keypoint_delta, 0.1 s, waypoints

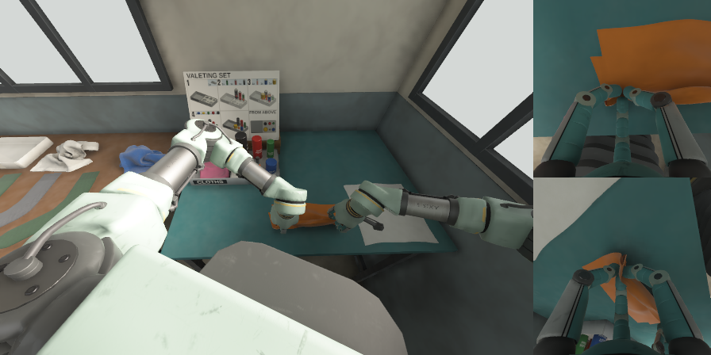R 263 615 302, -1 98 22, -88 10 -47, 4, tips 0 -11 147, 6 4 144, -10 4 147. L 56 616 299, -1 98 22, 88 -9 47, 5, tips 0 11 147, 11 -3 147, -8 -4 145. Base. Head 22 50. Camera 653, 0 77 64, 100 0 0

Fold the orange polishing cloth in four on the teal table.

R498475525495499501503499505t500501499i494496496m501501499 L498474524497499502505499507t500499499i497498499m509504495 B500500500 E497500
